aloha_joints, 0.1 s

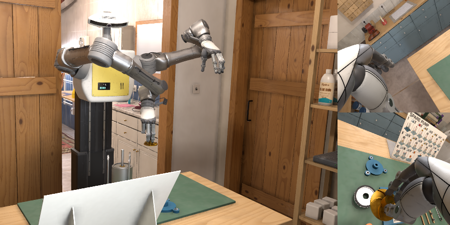R joints 99 21 -100 104 -114 88 -41, 505 23 234, 0 0 -100, 85 -52 0, 11, tips 16 35 134, 27 64 136, 6 60 135, -11 46 60. L joints 70 97 -40 136 87 -80 62, 521 341 553, 0 0 -100, -100 0 0, 104, tips 9 10 133, 25 -112 135, 7 -113 135, -11 -113 131. Torso joints 927. Base. Camera 1878 -829 626, -81 56 -16, 56 83 4
[1.215, 1.691, -0.690, 2.370, 1.515, -1.401, 1.075, 1.00, 0.009, 0.010, 0.133, 0.025, -0.112, 0.135, 0.007, -0.113, 0.135, -0.011, -0.113, 0.131, 1.728, 0.361, -1.742, 1.811, -1.983, 1.544, -0.722, 0.10, 0.016, 0.035, 0.134, 0.027, 0.064, 0.136, 0.006, 0.060, 0.135, -0.011, 0.046, 0.060, 0.927, 0.000, 0.000, 0.000]

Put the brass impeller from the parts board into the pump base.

[1.214, 1.689, -0.691, 2.372, 1.511, -1.402, 1.077, 1.00, 0.009, 0.010, 0.133, 0.025, -0.112, 0.135, 0.007, -0.113, 0.135, -0.011, -0.113, 0.131, 1.754, 0.498, -1.746, 1.891, -1.974, 1.523, -0.778, 0.00, 0.016, 0.055, 0.127, 0.024, 0.052, 0.131, 0.006, 0.054, 0.132, -0.011, 0.045, 0.061, 0.928, 0.000, 0.000, 0.000]
